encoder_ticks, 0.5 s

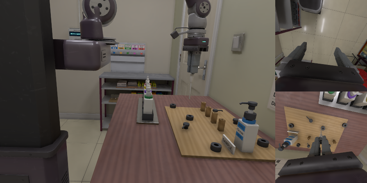R joints 79 22 20 108 0 30 -8, 128 -543 231, 0 -1 -100, 95 31 0, 12. L joints 9 21 18 101 0 41 -9, 442 246 273, 0 0 -100, 0 100 0, 94. Torso joints 846. Base. Camera -554 -312 310, 97 -2 -25, -1 -100 4
2950,2294,2280,3273,2048,2384,1962,12,2146,2288,2248,3194,2048,2510,1951,94,846,0,0,2048

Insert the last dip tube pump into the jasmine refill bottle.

2846,2050,2329,3548,2053,2314,2062,8,2145,2292,2251,3195,2048,2504,1951,94,850,0,0,2048
